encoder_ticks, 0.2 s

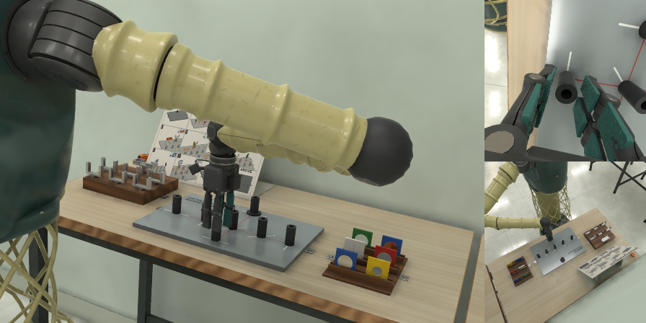R joints 61 63 95 130 66 82 161, 513 -241 59, 0 0 -100, 100 -5 0, 34. Torso joints 822. Base. Camera -590 -910 590, 84 47 -28, 51 -86 9
2739,2765,3125,3527,2800,2982,3881,34,822,0,0,2048

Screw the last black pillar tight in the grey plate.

2736,2763,3122,3523,2795,2978,3880,34,822,0,0,2048
